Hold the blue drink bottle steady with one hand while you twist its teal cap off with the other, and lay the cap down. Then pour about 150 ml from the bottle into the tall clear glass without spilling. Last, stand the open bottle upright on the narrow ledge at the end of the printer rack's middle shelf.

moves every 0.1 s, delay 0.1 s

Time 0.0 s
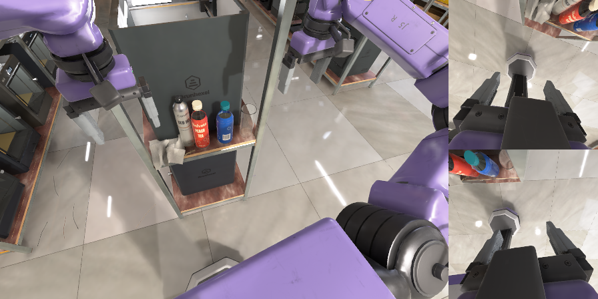C555 R547585361500600500591500541094e605562309 L451576314500600500591500541094e411516240

hold
R497502500500497500500 L499504500503502499500
R493505500500493500500 L497510501507505498500
R487510501500488500500 L494518501511508497500
R481514501500483500462 L492523502515510496500
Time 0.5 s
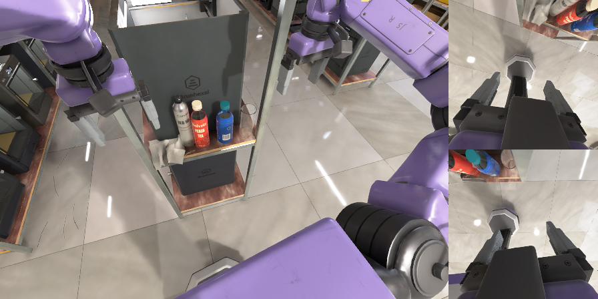C555 R545586361500600500589500546094e605562310 L451578314501600505592497538094e409516239

R477517503500480500500 L491527502518511495500
R475519505500479500500 L492528502519512495500e462519481
R475519507500479500500 L492528502519513495500
R475519508500478500500 L493528502519513495500
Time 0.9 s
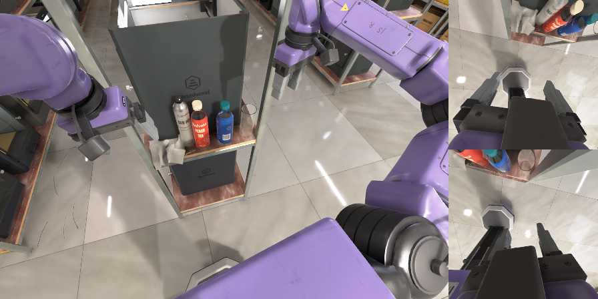C555 R539591362500600500578500563056e602561313 L448586315508597522596487526094e398520233

R474519510500478501500 L492528502520513494500
R473518511500478501500 L493528501520513494500
R473518513501478501500 L492527500520513495500
R473518515501478500500 L493527500519513495500
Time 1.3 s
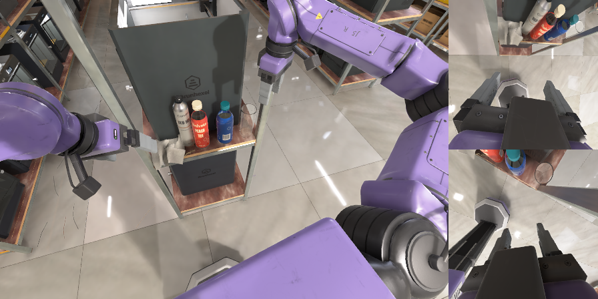C555 R530598365500600499559501581056e596561317 L446596315519589542597476506094e386529227

R473519516501478500500 L493527501519513495500
R472519518500478500500 L493527501519512495500e472542481
R471519520500479500500 L493527500519512495500
R471519521500479500500 L493526499520513495500
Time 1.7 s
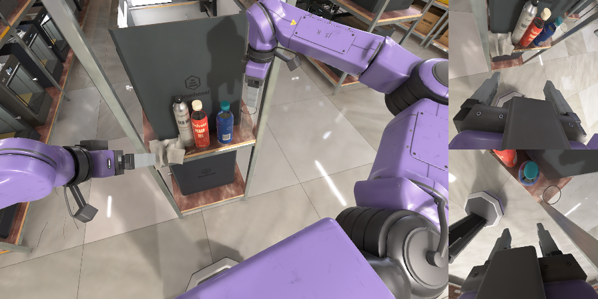C555 R519605371500600499532500595056e589560323 L443607316533574559594471483094e376541221

R471518523501479501500 L493526499520513495500
R471519524501478501500 L492526499520513495500
R473516523501480501500 L494523498517511495500
R478514520500484500500 L495519498514509496500
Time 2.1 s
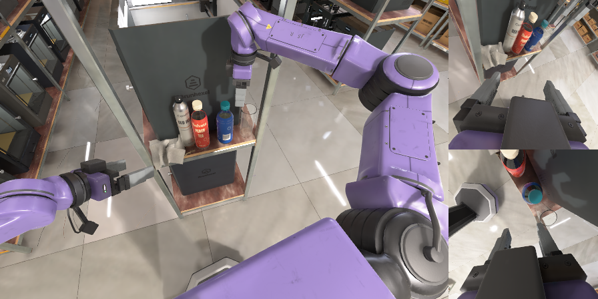C555 R509611380500600500507500600056e578561329 L441616316548556568588472461094e369557214

R482511517500487500500 L496515499511507497500e497512495
R485509515501489500500 L497513500510506497500e496527492
R487508513501491500500 L498512500509506497500e495538488
R489506510501493500500 L496512499509506498500
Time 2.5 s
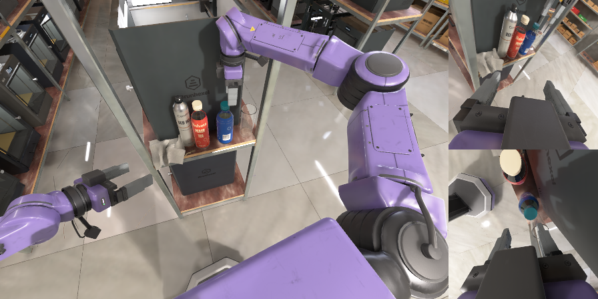C555 R503616385500600499491501600056e568562332 L440621315556544570583474450094e367564211

R490505508500494500500 L495511498509506498500
R492504508500494501500 L495511498509506499500
R493504508500495501500 L497511498509505498500
R496503506501497500500 L498508499
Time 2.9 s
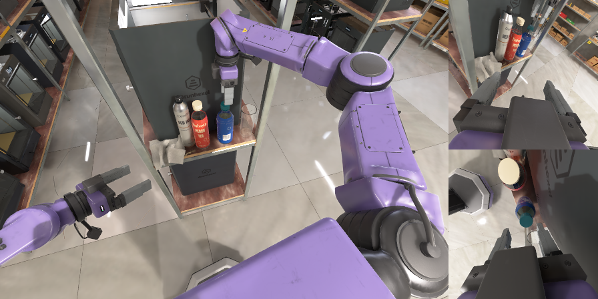C555 R500618389500600499483501599056e563563333 L438625315562536570578478442094e367579206

R497501503501498500500 L499504499504502499500
R499500500
hold
hold
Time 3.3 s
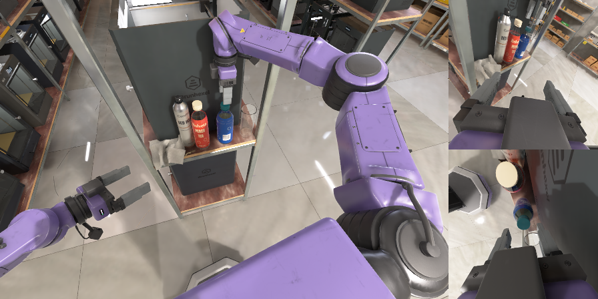C555 R498618390500600500481500598056e561563333 L437627315564532570577480439094e368585204

R501508501 L501500500
R500517501
R500523500
R500522500
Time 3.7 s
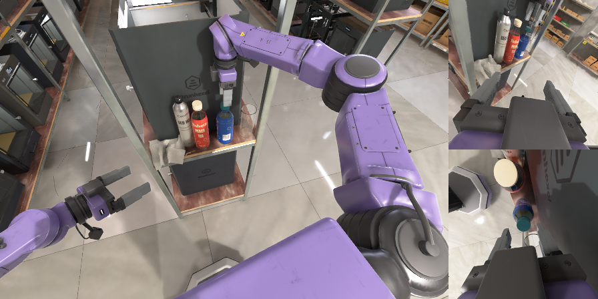C555 R499620390500600500481500598056e561564334 L438627315564532570577480439094e368585204

R500518500
R500515500
R500510500
hold
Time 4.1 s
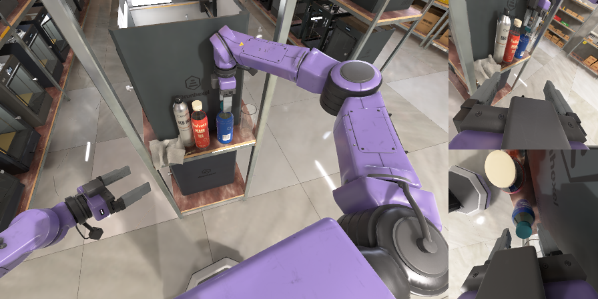C555 R498628390500600500481500598056e561567334 L438627315564532570577480439094e368585204

hold
R500500500500500500460
R500500500500500500460
R500500500500500500460
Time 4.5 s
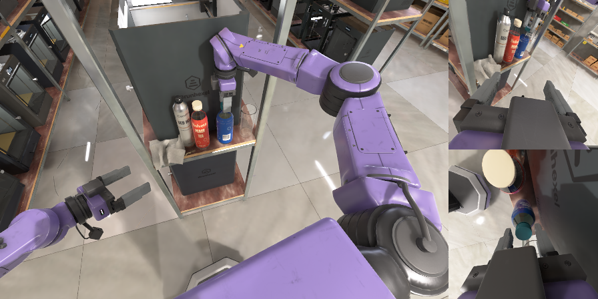C555 R498629390500600500481500598034e561568334 L438627315564532570577480439094e368585204

R500500499500500500490
R500500499500500500490
R500500499499500500490
hold
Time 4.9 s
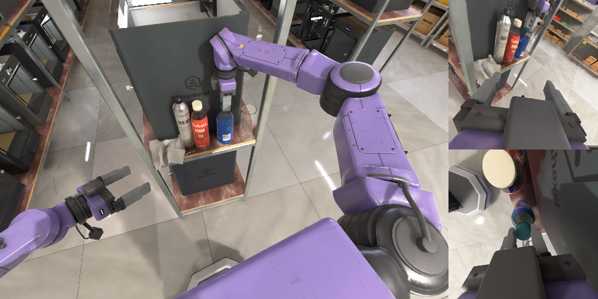C555 R498629390500600500481499598032e561568334 L438627315564532570577480439094e368585204

hold
hold
hold
hold
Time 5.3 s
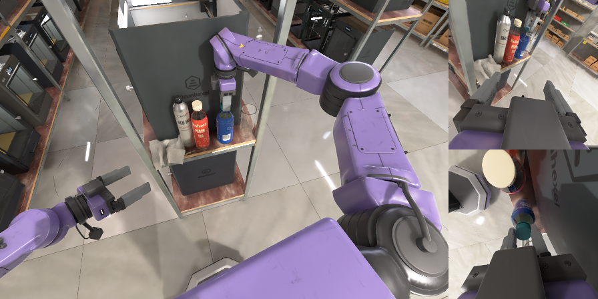C555 R498629390500600500481500598032e561568334 L438627315564532570577480439094e368585204

R500493499 L498507499504504499500
R500487499 L497514498509507497500e503520497
R501482493 L495520497514510496500
R504481481 L493521496517511495500
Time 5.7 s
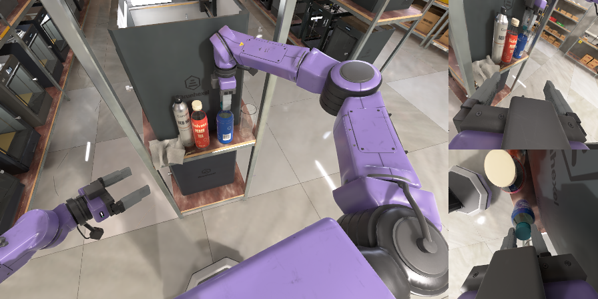C555 R498628389500600499481501598032e561567334 L437629314567529568574481436094e368588203

R509481465 L492521496518511495500
R513485451 L493520496518510495500
R508489443500501500500 L494518496516509496500
R495493440499503500500 L495517496514507496500
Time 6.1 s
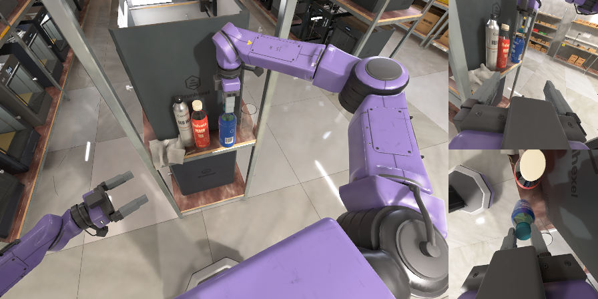C555 R501621378500600500481500598032e570564332 L435637313578509562563493423094e370598204

R479495443499504500500 L496513497510506497500
R464496449499505500500e489502504
R454497454500506500500 L498503499
R450497458500507500500
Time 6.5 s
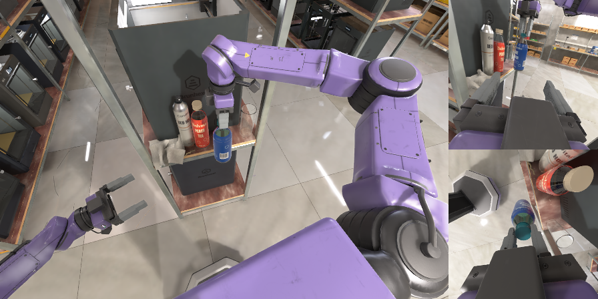C555 R494620359500600500486500599032e574564330 L433641312582500557557500418094e372604207

R449497459500507500500
R450498459499507500500
R449498459500506501500
R450498460500506501500
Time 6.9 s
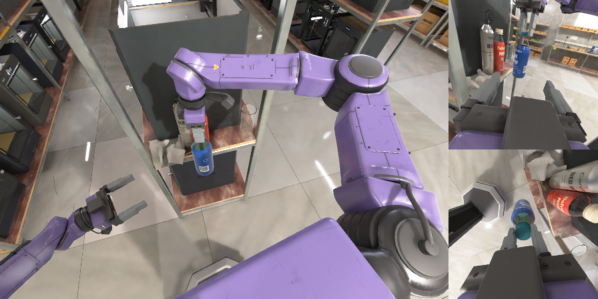C555 R477620345501600500494500600032e561564333 L433641312582500557557500418094e372604207

R452497462500506501500
R456498464500506500500
R460498468500505500500 L505500503
R465498472500504501500 L515500510
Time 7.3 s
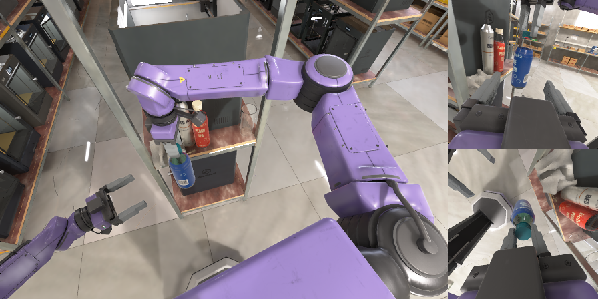C555 R460620332501600500501500600032e546564334 L433641312582500557557500418094e373604207

R470497477500504501500 L526500517
R476498482 L533499522
R483498486500502500500 L535499524
L532499522
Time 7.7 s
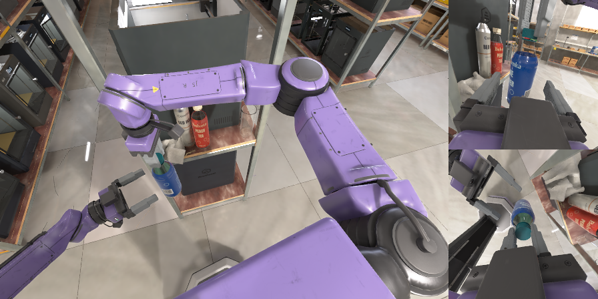C555 R450620324500600500506500600032e534565332 L442641318582500557557500418094e374607212

R496498496 L528499519e509514519
L523500515
L517500511
R501498500 L509500506
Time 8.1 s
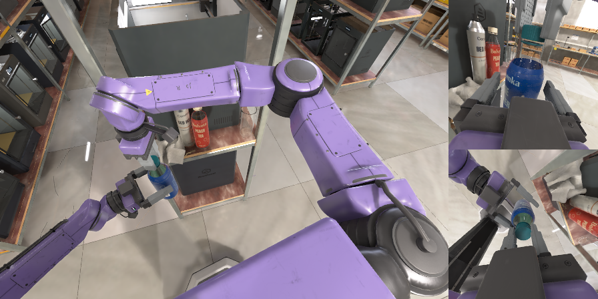C555 R448620323500600500506500600032e531565331 L451641325582500557557500418094e377612219

L504500502
L501500500
L500500500500500500493
hold
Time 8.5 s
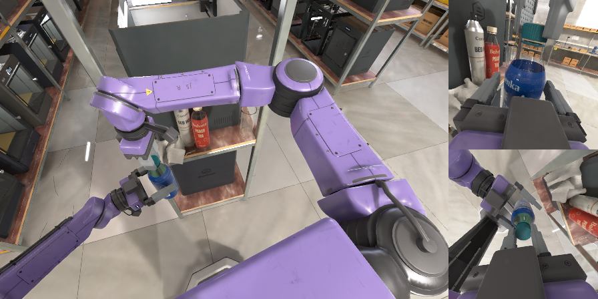C555 R448620323500600500506500600032e532565331 L453641326582500557557500418094e378613221

L500500499500500500493
hold
L501499499500500500493
hold
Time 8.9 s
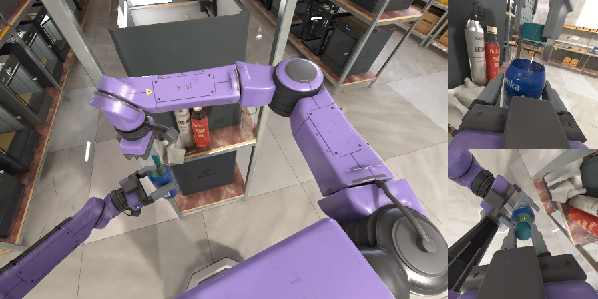C555 R448620323500600500506500600032e532565331 L453642326582500557557500418073e378613221

L500499500500500500493
L500500500
L500500500500500500493
hold
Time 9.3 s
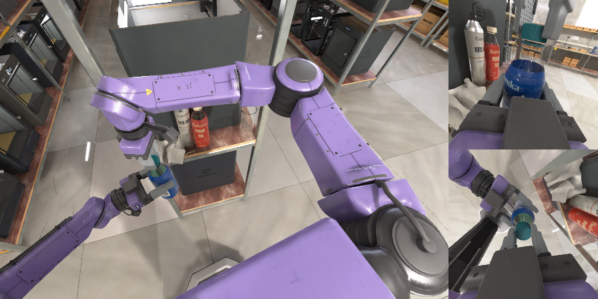C555 R448620323500600500506500600032e532565331 L453641326582500557557500418069e378613221

L500500499500500500493
hold
hold
hold
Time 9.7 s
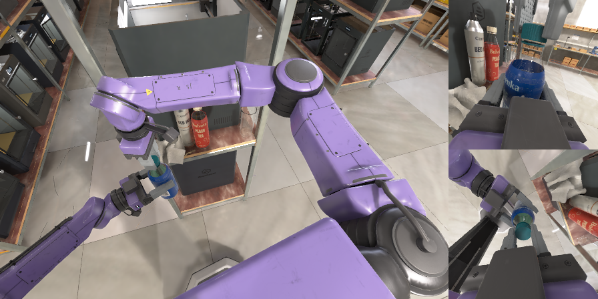C555 R448620323500600500506500600032e532565331 L453641326582500557557500418069e378613221

hold
hold
R501497499
hold
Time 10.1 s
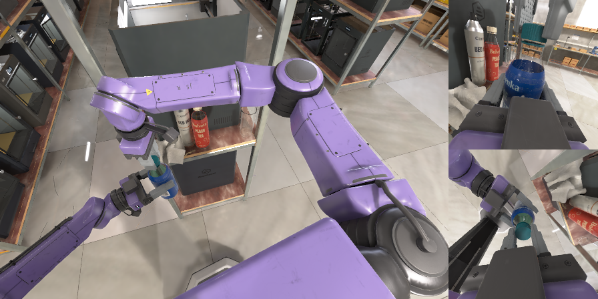C555 R448620323500600500506500600032e532565331 L453641326582500557557500418068e378613221

hold
R501497499500483500500 L500500500
R500497499500465500500
R500497499500447500500 L500500500500500500500
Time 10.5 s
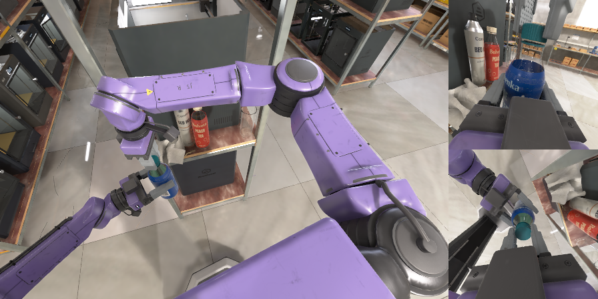C555 R448620323500600500502500600032e532565331 L453641326582500557557500418068e378613221

R501497499500438500500
R501497499500433500500
R501497499500432500500
R501497499500432499500
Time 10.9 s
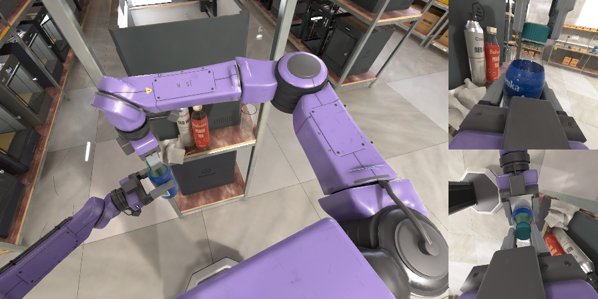C555 R448620323500600500431500572032e532562331 L453641326582500557557500418069e378613221

R500497499500432499500
R500497499500431499500
R501497499500431500500
R501497499500431500500
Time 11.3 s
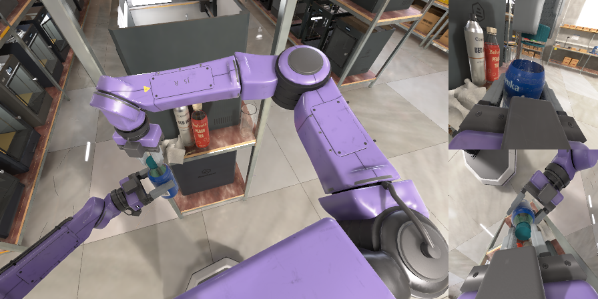C555 R448619323500600500400500498032e532558330 L453641326582500557557500418069e378614221

R501497499500432500500
R501497499500432500500
R501497499500432500500
R501497499500432500500
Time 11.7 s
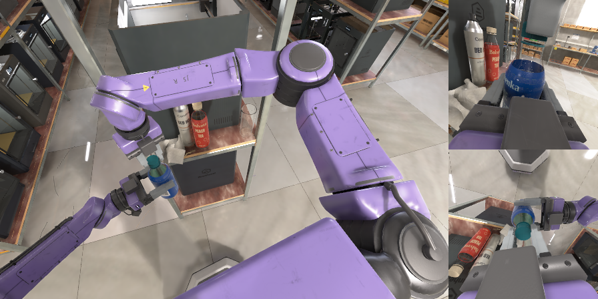C555 R448619323500600500433500426032e532556329 L453641326582500557557501418069e378613221

R501497499500432499500
R501497500500431499500
R501497500500431500500
R501497500500432500500
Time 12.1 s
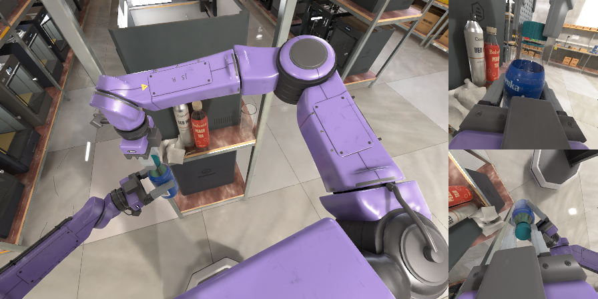C555 R448619323500600500509500400032e531554329 L453641326582500557557501418069e378613221

R501497499500432500500
R501497499500432500500
R501497499500431500500
R501497500500431500500
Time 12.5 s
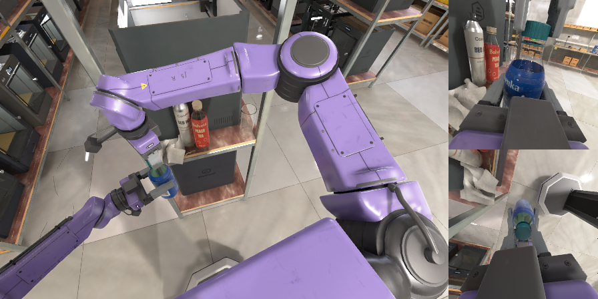C555 R448619323500600500578500438032e531552328 L453641326582500557557501418069e378613221

R501497500500431500500
R501497500500432500500
R500497499500433500500
R500498499500437500500
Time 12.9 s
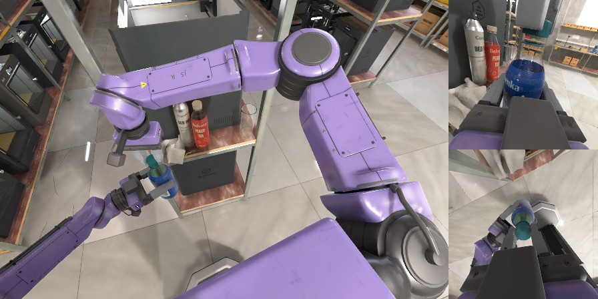C555 R448619323500600500600500505032e531551327 L453642326582501558558500418069e378613221

R500500499500445500500
R501499500500463500500
R501497500
R501492500
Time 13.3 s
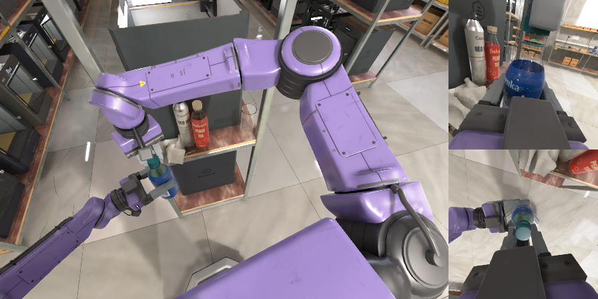C555 R448618323500600499573500568032e531550327 L453642326582500557557500418068e378613221

R500488500
R500484499
R500482499
R501486499
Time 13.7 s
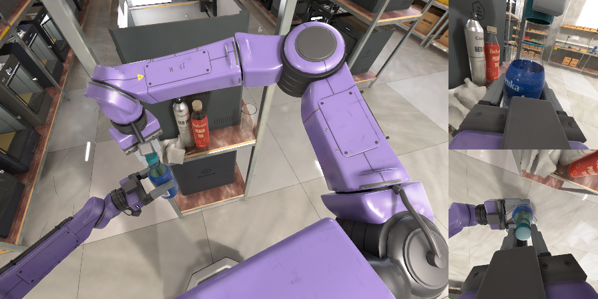C555 R448614323500600499572500569032e532548326 L453642326582500557557500418068e378613221

hold
hold
hold
R511499510500500500509
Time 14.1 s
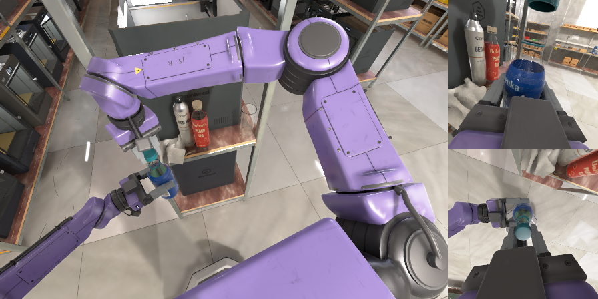C555 R448611323500600500572500569032e532546326 L453642326582500557557500418068e378613221

R522500521
R535503532502503500500
R541509537503507500500
R537517534506513500500
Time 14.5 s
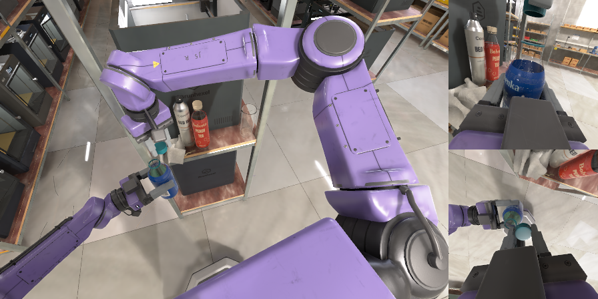C555 R456612330500600501573500568033e538546327 L453642326582500557557500418068e378613221

R529524528508517501500
R523528523509520501500
R521529521510521501500
R521529520510522501500
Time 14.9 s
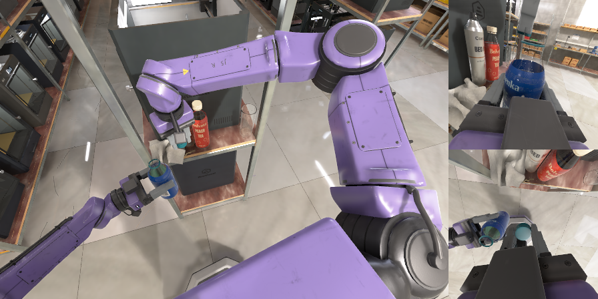C555 R466620340500600509585495552033e548549330 L453642326582500557557500418068e378613221

R522530520510522501500
R522530520509522501500
R521530521509521501500
R521529520509521501500
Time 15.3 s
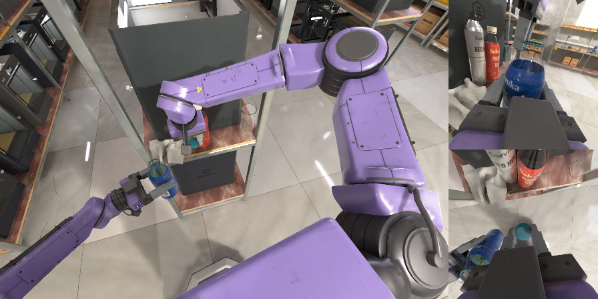C555 R474631347503598520596492527033e552552331 L453642326582500557557500418068e378613221

R521530520510521501500
R522529520510522501500e503515504
R522529520510522501500
R522529520509522501500
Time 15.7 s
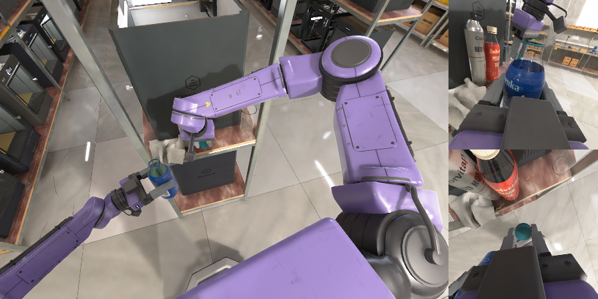C555 R481641355508595530600491500033e554555332 L453642326582500557557500418068e378613221

R522529520509521501500
R523530520509521501500
R523530520510521501500
R525531522510521501500
